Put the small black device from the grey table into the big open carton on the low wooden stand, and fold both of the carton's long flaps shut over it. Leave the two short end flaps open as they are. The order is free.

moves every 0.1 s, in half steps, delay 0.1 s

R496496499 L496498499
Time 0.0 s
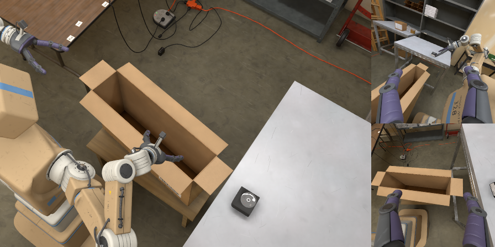C563 R494813389531575558580512441126t500426646i500574647e463781299 L401772449588526461471466411126t500575646i500426647e314790507

R496492499 L496492499
R496480499e502482501 L496480499e496482499
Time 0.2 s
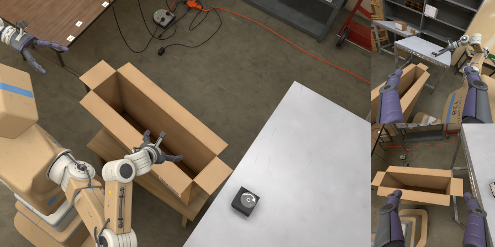C563 R494813389531575558580512441126t500426646i500574647e462781300 L401772449588526461471466411126t500575646i500426647e314789507

R496462499e504466501 L496464499e492464499
R496448499e504452501 L494448498e491452497
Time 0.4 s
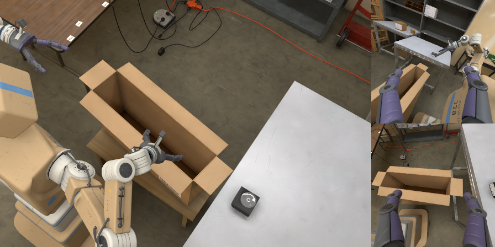C563 R494809389531575558580512441126t500426646i500574647e463777300 L401768449588526461471466411126t500575646i500426647e313785507

R496444499e499450502 L496446501e495450496
R498450499e499452502 L496450501e497456497
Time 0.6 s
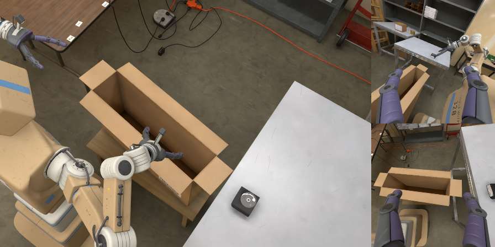C563 R494804389531575558580512441126t500426646i500574647e462772300 L401762449588526461471466411126t500575646i500426647e313780506

R497454501e502456501 L496456499e496458499
R497456501e504458501 L496458499e496460499
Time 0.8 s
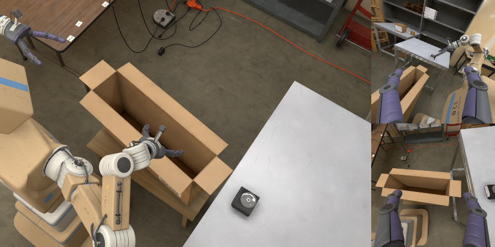C563 R494799389531575558580512441126t500426646i500574647e462767300 L400758449588526461471466411126t500575646i500426647e312775506

R496456499e502460501 L498458499e496460499
R496460499e502462501 L498460499e496462499
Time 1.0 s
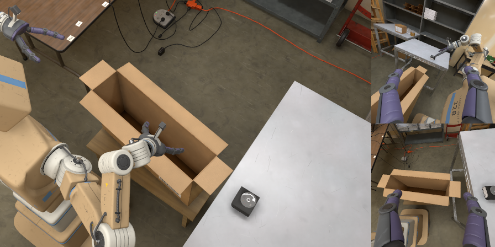C563 R494796390531575558580512441126t500426646i500574647e463765300 L401755449588526461471466411126t500575646i500426647e312773506

R498466499e504466499 L496466499e496466501
R498480499e508476501 L496478501e495478502
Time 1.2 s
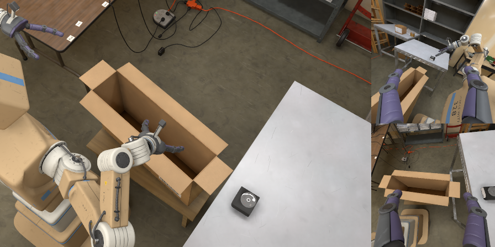C563 R494792389531575558580512441126t500426646i500574647e463761300 L401751449588526461471466411126t500575646i500426647e312769506

hold
hold
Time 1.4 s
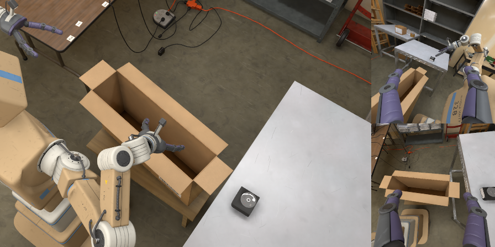C563 R494791389531575558580512441126t500426646i500574647e463758300 L401749449588526461471466411126t500575646i500426647e311766506

R496496499 L496498499
hold
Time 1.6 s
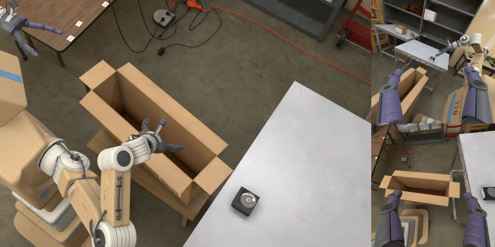C563 R494791390531575558580512441126t500426646i500574647e463758300 L401750449588526461471466411126t500575646i500426647e311766506

hold
R498496499
R502498501503502503500
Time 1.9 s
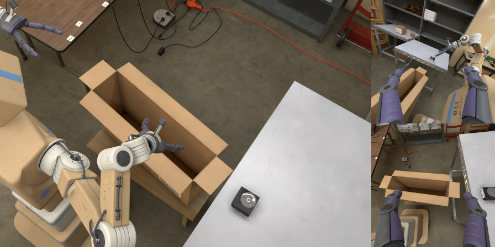C563 R494791389531575558580512441126t500426646i500574647e463758300 L401750449588526461471466411126t500575646i500426647e311766506

R510500501508508507500
R521502501511512512500
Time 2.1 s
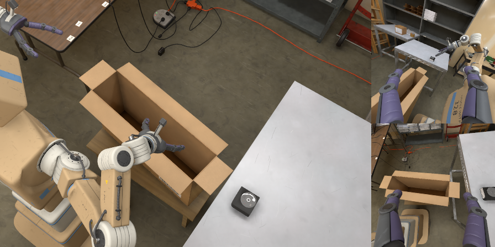C563 R495791390531575558580513441126t500426646i500574647e464759300 L401749449588526461471466411126t500575646i500426647e311766506

R531506502513516517500
R540512506516520522500
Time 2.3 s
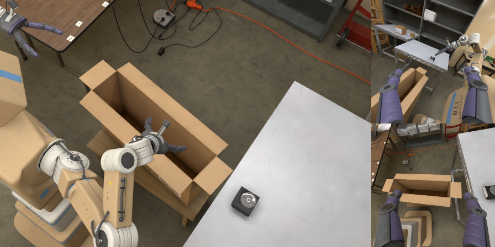C563 R497791390530574560576519438126t500426646i500574647e465761300 L401749449588526461471466411126t500575646i500426647e311766506

R549520506518524527500e530538510
R555532506517528531500e535544514
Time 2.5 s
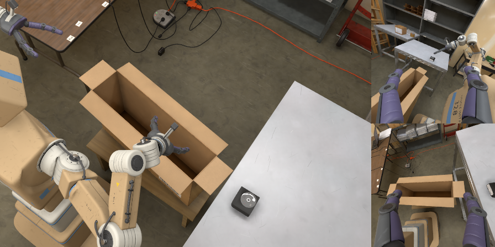C563 R501793391528573562570529435126t500426646i500574647e467764300 L401749449588526461471466411126t500575646i500426647e311766506

R561544508516530533500e539548522
R564558511513532536500e541548527
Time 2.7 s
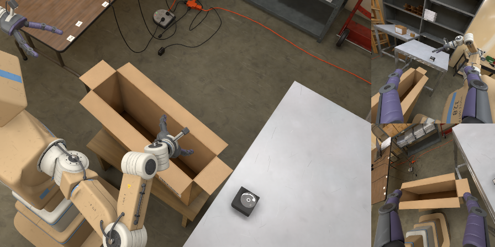C563 R507796391525572564560540431126t500426646i500574647e471768302 L401749449588526461471466411126t500575646i500426647e311766506

R563572513507534536500e543544534
R561588515501536539500e545542541
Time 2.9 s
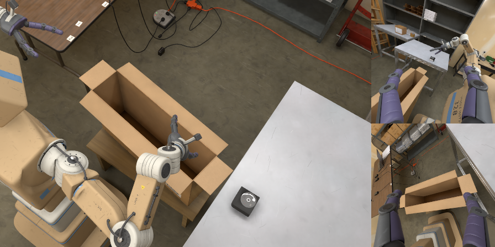C563 R516804393522573565542553427126t500426646i500574647e477775306 L401749449588526461471466411126t500575646i500426647e311766506

R558600516494536536500e548538551
R552604514487536531500e546528556
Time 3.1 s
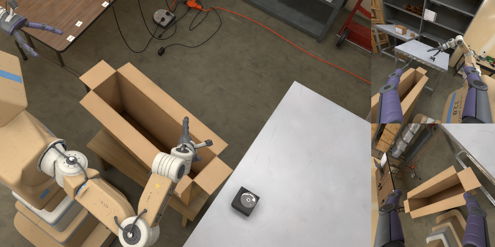C563 R523814395519576562524558422126t500426646i500574647e482779311 L401749449588526461471466411126t500575646i500426647e311766506

R548606508480536527500
R545604499476536521500
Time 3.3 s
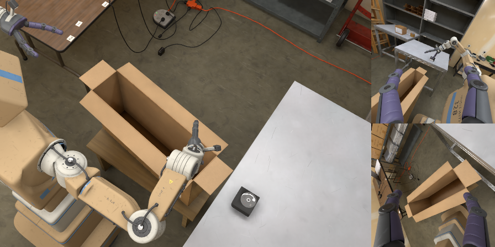C563 R527823396518580558512557418126t500426646i500574647e484781314 L401749449588526461471466411126t500575646i500426647e311766506

R545598486469534515500e534508567 Le503502499
R547586474465534509500e531494568 Le502502501
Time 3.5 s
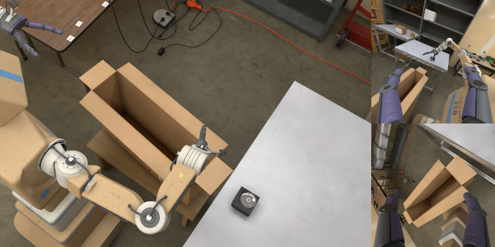C563 R532834396517586549497550414126t500426646i500574647e488783320 L401749449588526461471466411126t500575646i500426647e311766506

R555566458460536501500e526484571
R557550446458534494500e521480569
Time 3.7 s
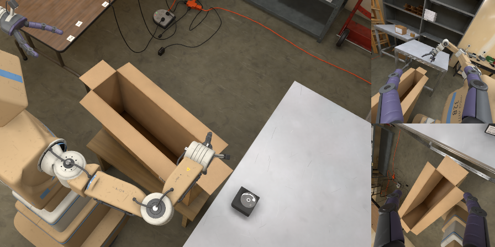C563 R539846392518593533481536409126t500426646i500574647e493782330 L401749449588526461471466411126t500575646i500426647e311766506

R557524439460532488500e515476560
R560502430462530482500e513472555
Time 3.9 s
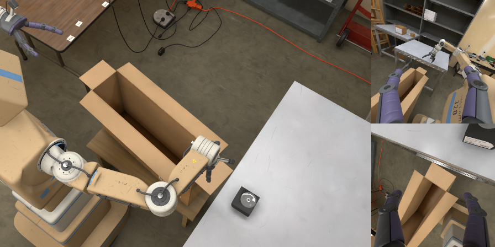C563 R543850387521595521474526407126t500426646i500574647e493781333 L401749449588526461471466411126t500575646i500426647e311766506

R560482425463528479500e508470549
R556468429467526478500e507470547
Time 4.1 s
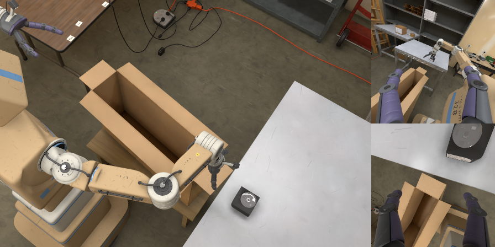C563 R552851378529596501463513408126t500426646i500574647e495776340 L401749449588526461471466411126t500575646i500426647e311766506

R550458435471524479500e503472541
R544454441476520479500e503474535
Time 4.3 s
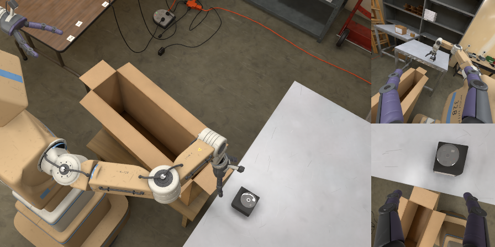C563 R557848372534594491457507410126t500426646i500574647e495775342 L401749449588526461471466411126t500575646i500426647e311766506

R535456449479518480500e501480528
R521464463486512487500e500484523
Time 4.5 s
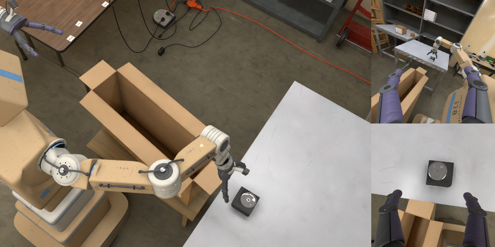C563 R562844365539590480451503413126t500426646i500574647e495772345 L401749449588526461471466411126t500575646i500426647e311766506

R512474477491508490500
R504484489494504494500
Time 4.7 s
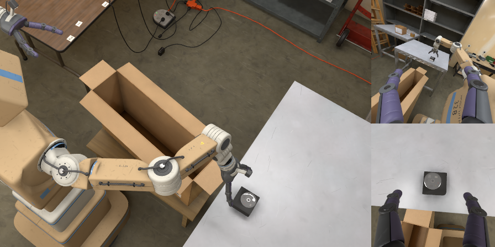C563 R565840360543586473446501416126t500426646i500574647e495770347 L401749449588526461471466411126t500575646i500426647e311766506

hold
hold
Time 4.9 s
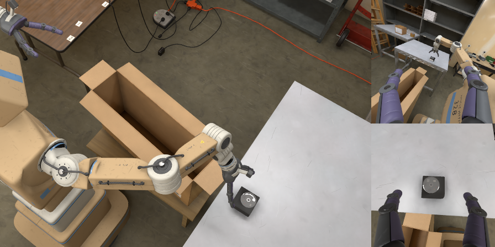C563 R566839360544585471445500416126t500426646i500574647e495770347 L401749449588526461471466411126t500575646i500426647e311766506

hold
hold
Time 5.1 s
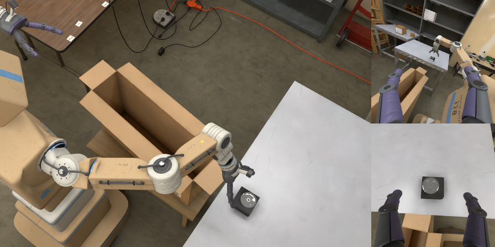C563 R566839359544585471445500416126t500426646i500574647e495770347 L401749449588526461471466411126t500575646i500426647e311766506

hold
R494494500
R492492499
hold
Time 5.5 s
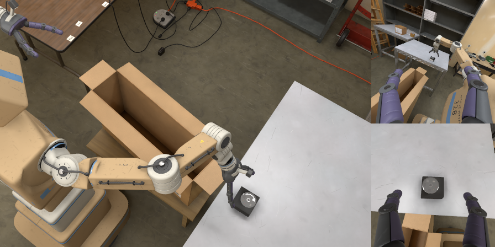C563 R565838359544585471445500416126t500426646i500574647e495770347 L401749449588526461471466411126t500575646i500426647e311766506

hold
hold
R501510498501500503500t500508500i500492500
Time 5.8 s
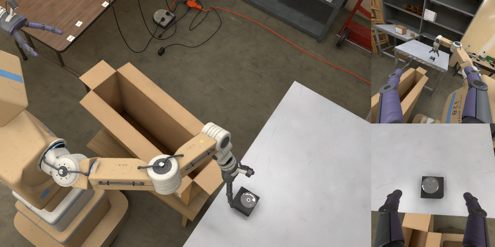C563 R565838359544585471445500416126t500426646i500574647e495770347 L401749449588526461471466411126t500575646i500426647e311766506

R504526495503500503500t500512500i500488500
R509540493504500506500t500511500i500489500
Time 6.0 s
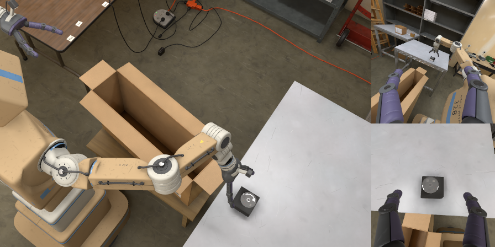C563 R566839359544585471445500416126t500427646i500572647e495770347 L401749449588526461471466411126t500575646i500426647e311766506

R511548491506500506500t500509499i500491499
R514552490504500506500i500496500
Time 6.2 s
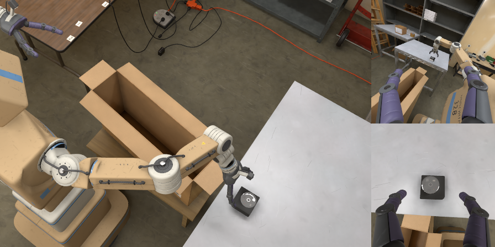C563 R567844359542586472445500417110t500436646i500563647e495772348 L401749449588526461471466411126t500575646i500426647e311766506

R514554490504500506500t500501500i500500499
R511552491506498506500t500503502i500487501
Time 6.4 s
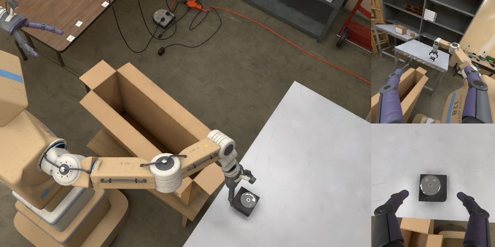C563 R569851358539588473445499417101t500441646i500559647e496777352 L401749449588526461471466411126t500575646i500426647e311766506

R511548491506498506500t500500501i500499500e505546535
R507538492504500506500t500507501i500488501e500546542
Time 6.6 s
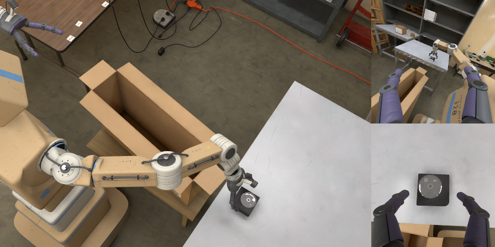C563 R571857357537590476445500416096t500442647i500554647e497781355 L401749449588526461471466411126t500575646i500426647e311766506

R502528494503500503500t500500499i500505499
R501512498
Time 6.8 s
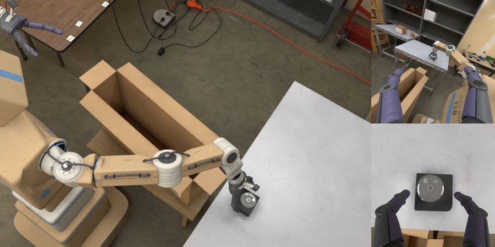C563 R571861356535591476445499416094t500443647i500553647e497783357 L401749449588526461471466411126t500575646i500426647e311766506

hold
R494496498500500500500
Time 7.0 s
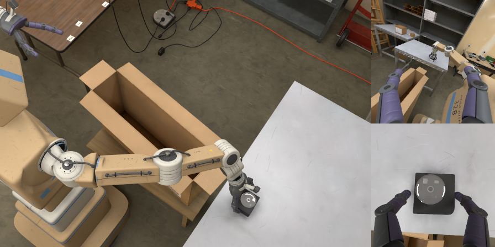C563 R572863356535591477445500416094t500443647i500554647e497785359 L401749449588526461471466411126t500575646i500426647e311766506

Ri500501500
hold
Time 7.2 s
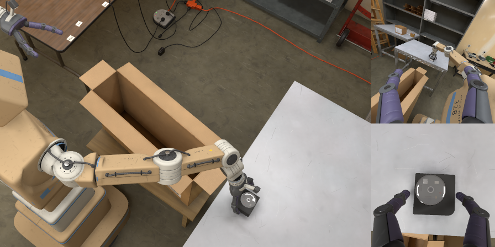C563 R572863356534591477445500416098t500442646i500557646e497785360 L401749449588526461471466411126t500575646i500426647e311766506

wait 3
R494494498
hold
hold
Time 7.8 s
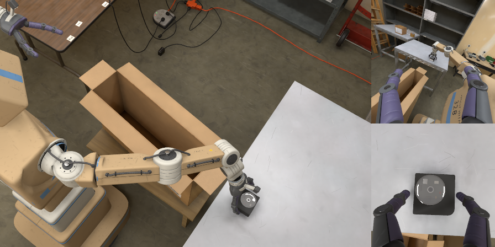C563 R572863356534591477445500416098t500442646i500557646e497785360 L401749449588526461471466411126t500575646i500426647e311766506

hold
Rt500512500i500488500
hold
Rt500510500i500488500
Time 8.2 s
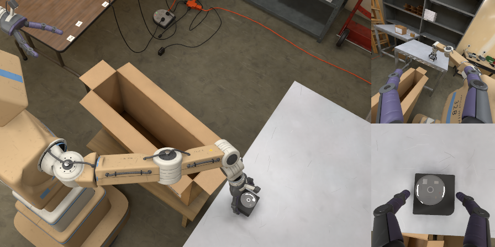C563 R572863356534591477445500416094t500444646i500555647e497785360 L401749449588526461471466411126t500575646i500426647e311766506

Rt500505500i500500501
Rt500499500i500490500
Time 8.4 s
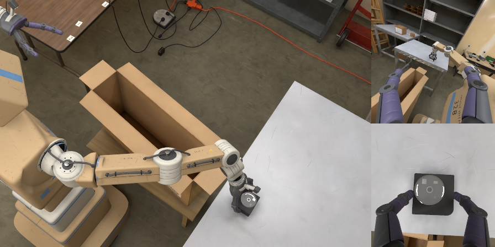C563 R572863356534591477445500416079t500452646i500548646e497785360 L401749449588526461471466411126t500575646i500426647e311766506

Rt500512499i500471496
Rt500525497i500453488
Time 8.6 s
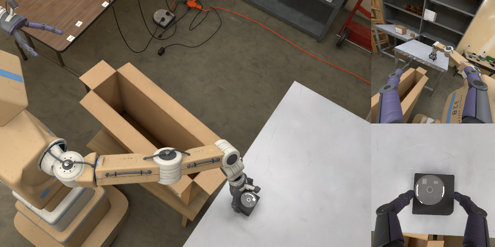C563 R572863356534591477445500416079t500453646i500549647e497785360 L401749449588526461471466411126t500575646i500426647e311766506

Rt500531495i500454487
R491486501t500538492i500452484
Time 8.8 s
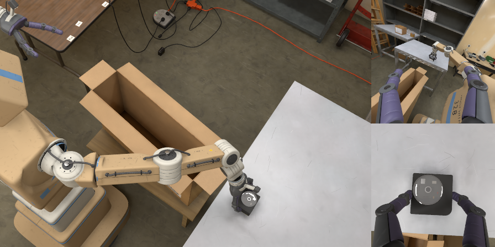C563 R572863356534591477445500416075t500451646i500543646e497785359 L401749449588526461471466411126t500575646i500426647e311766506

R487470506
R477450517i500452484
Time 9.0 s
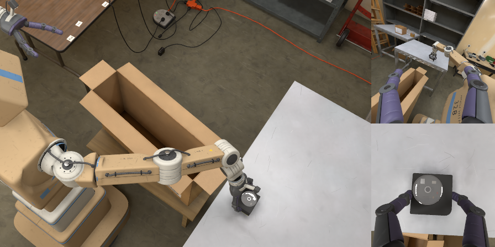C563 R572862356535591477445500416075t500451646i500543646e497785359 L401749449588526461471466411126t500575646i500426647e311766506

R465434534502502501500t500535493
R450436553503502503500
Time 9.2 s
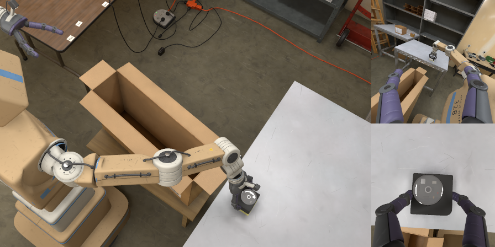C563 R571858358535591477445500416075t500452646i500543646e497781356 L401749449588526461471466411126t500575646i500426647e311766506

R436456569504504508500
R428476581504506508500i500453485
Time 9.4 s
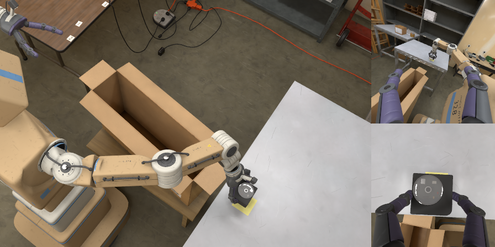C563 R566851363534592478445501417075t500452646i500543646e497777354 L401749449588526461471466411126t500575646i500426647e311766506

R426490585504506508500e497484533
R424498584505506510500e496480543
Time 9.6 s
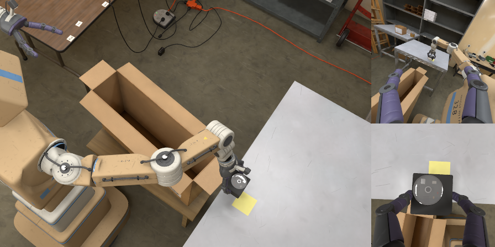C563 R559849371531593479443501418075t500452646i500543646e496775355 L401749449588526461471466411126t500575646i500426647e311766506

R422502585507506511500e494480547
R422506585505506510500e492484554
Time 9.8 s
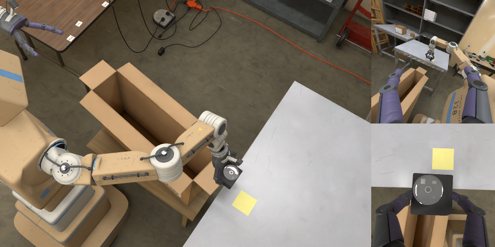C563 R550849382527594480441500419075t500452646i500543646e496772360 L401749449588526461471466411126t500575646i500426647e311766506

R424512584505506510500e490486560
R424518584505506510500e487486563
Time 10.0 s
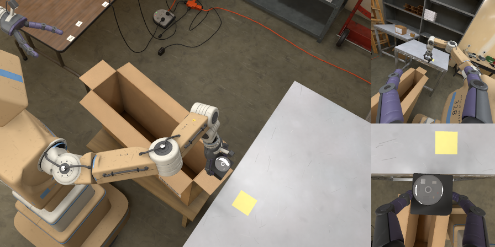C563 R545850389525595481440500420075t500452646i500543646e495771362 L401749449588526461471466411126t500575646i500426647e311766506

R425520582505506510500e485492562
R424524584506506508500e483498568
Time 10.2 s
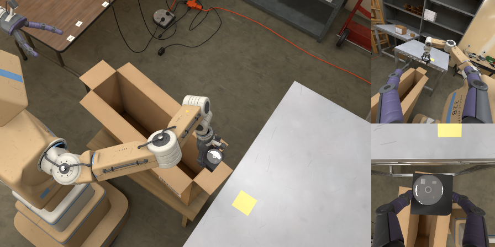C563 R537852398522596482438500421075t500452646i500543646e494769368 L401749449588526461471466411126t500575646i500426647e311766506

R428526581506506508500e482506564
R427530583506504508500
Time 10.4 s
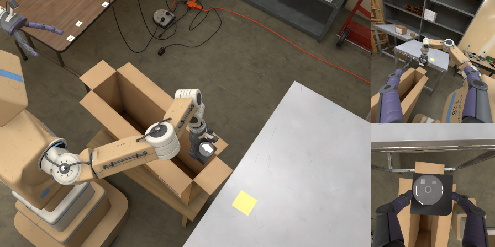C563 R528855409518597484436499423075t500452646i500543646e492769378 L401749449588526461471466411126t500575646i500426647e311766506

R430530580506504508500
R431532578506504508500
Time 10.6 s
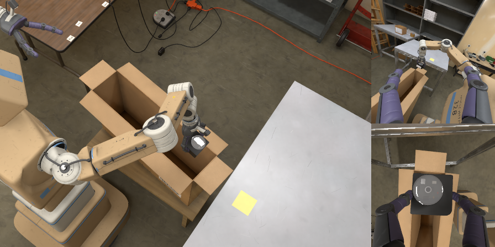C563 R522858415516598484435498424075t500452646i500543646e491770381 L401749449588526461471466411126t500575646i500426647e311766506

R431532578506504508500t500534494
R431530576506504506500
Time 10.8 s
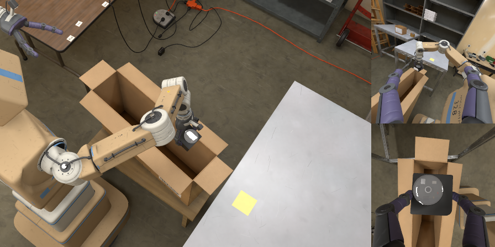C563 R514863426512598486434498425075t500452646i500543646e487774391 L401749449588526461471466411126t500575646i500426647e311766506

R437528571506506506500
R448522558504504506500
